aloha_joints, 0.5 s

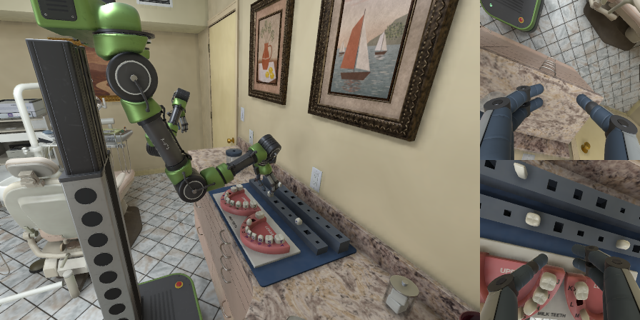R joints -6 15 97 34 -106 81, 580 -124 123, 27 -7 -96, 34 -93 17, 36, tips 0 -27 145, 12 26 147, -12 26 146. L joints 47 8 133 -38 -108 -140, 303 555 269, 5 9 -99, -31 95 7, 50, tips 0 34 146, 12 -33 146, -12 -33 146. Torso joints 721. Base. Camera 108 -921 634, 35 86 -37, 93 -38 1
[0.818, 0.146, 2.313, -0.655, -1.891, -2.440, 0.40, 0.000, 0.034, 0.146, 0.012, -0.033, 0.146, -0.012, -0.033, 0.146, -0.102, 0.258, 1.695, 0.593, -1.846, 1.421, 0.29, 0.000, -0.027, 0.145, 0.012, 0.026, 0.147, -0.012, 0.026, 0.146, 0.721, 0.000, 0.000, 0.000]

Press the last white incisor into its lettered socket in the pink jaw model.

[0.819, 0.146, 2.314, -0.654, -1.891, -2.440, 0.39, 0.000, 0.033, 0.145, 0.012, -0.033, 0.146, -0.012, -0.033, 0.146, -0.139, 0.596, 1.149, 0.585, -1.954, 0.583, 0.29, 0.000, -0.027, 0.146, 0.012, 0.027, 0.147, -0.012, 0.027, 0.146, 0.721, 0.000, 0.000, 0.000]
